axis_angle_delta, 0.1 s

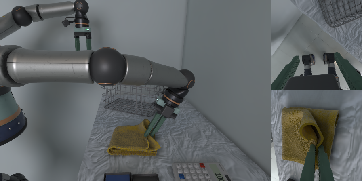R 418 -462 37, -29 36 -89, 55 -69 -46, 6. L 474 -5 272, 0 0 -100, 0 -100 0, 80. Camera -75 -805 361, 74 62 -26, 65 -76 3

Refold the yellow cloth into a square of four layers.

right position: -0.1 -0.1 0.1; rotation: -0.42 -0.18 -0.89 0.1; gripper: 4.4
